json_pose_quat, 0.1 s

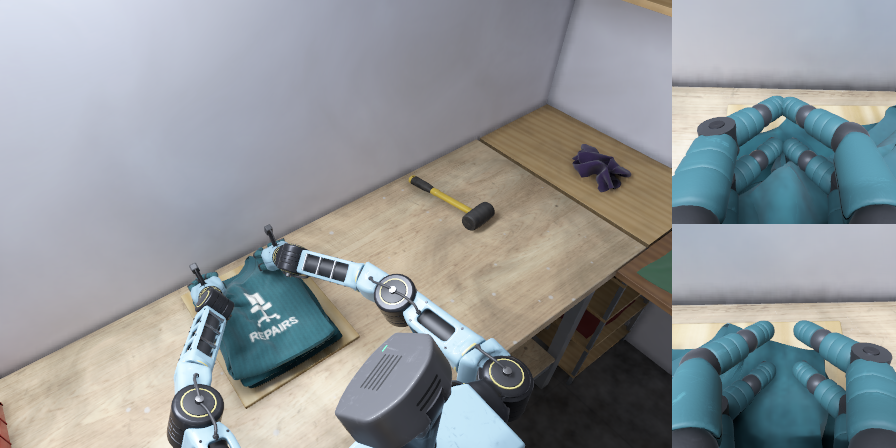R 801 -113 959, 78 -1 -62, -1 -100 1, 13, tips 19 -15 131, 19 15 131, -19 15 131, -19 -15 131. L 792 86 975, 83 -11 -55, -6 -99 11, 0, tips 18 4 131, 19 -5 133, -19 -8 130, -19 6 130. Base. Camera -151 232 2049, 61 -37 -71, -56 -83 -5
{"right": {"position": [0.801, -0.113, 0.959], "rotation": [0.005, 0.901, -0.003, 0.434], "gripper": 0.013, "thumb": [0.019, -0.015, 0.131], "index": [0.019, 0.015, 0.131], "middle": [-0.019, 0.015, 0.131], "ring": [-0.019, -0.015, 0.131]}, "left": {"position": [0.792, 0.086, 0.975], "rotation": [0.065, 0.880, -0.001, 0.470], "gripper": 0.000, "thumb": [0.018, 0.004, 0.131], "index": [0.019, -0.005, 0.133], "middle": [-0.019, -0.008, 0.130], "ring": [-0.019, 0.006, 0.130]}, "base": [0.000, 0.000, 0.000]}

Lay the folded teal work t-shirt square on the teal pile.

{"right": {"position": [0.801, -0.114, 0.957], "rotation": [0.005, 0.901, -0.002, 0.434], "gripper": 0.014, "middle": [-0.019, 0.019, 0.132], "ring": [-0.019, -0.013, 0.130]}, "left": {"position": [0.793, 0.085, 0.979], "thumb": [0.018, -0.017, 0.118], "index": [0.019, 0.029, 0.109], "middle": [-0.019, 0.020, 0.112], "ring": [-0.019, -0.021, 0.113]}}
